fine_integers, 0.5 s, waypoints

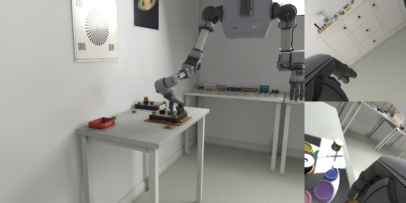R 330 -350 59, -1 0 -100, -77 64 1, 19, tips 15 28 125, 22 62 125, 5 62 126, -11 40 66, -27 37 59. L 310 280 215, 0 0 -100, -100 0 0, 96, tips 15 12 123, 26 -105 124, 5 -107 125, -16 -106 122, -40 -102 103. Base. Camera 1770 181 434, -88 -43 -19, -43 90 0
32972,-35023,5902,13336,-28357,-104,1877,1505,2841,12502,2177,6188,12540,500,6249,12639,-1128,3976,6579,-2699,3734,5909,30967,27999,21472,-22211,22216,-7,9600,1500,1213,12303,2592,-10543,12444,500,-10669,12503,-1611,-10623,12172,-3972,-10202,10318,0,0,0

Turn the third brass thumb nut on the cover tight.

32950,-34976,5824,9121,-29989,63,26,1709,5151,11745,2066,5220,12240,500,5052,12137,-1134,4020,6166,-2699,3784,5659,30970,27997,21474,-22212,22216,-8,9600,1500,1195,12309,2592,-10541,12444,500,-10651,12506,-1612,-10634,12168,-3972,-10201,10319,-2,-7,-3
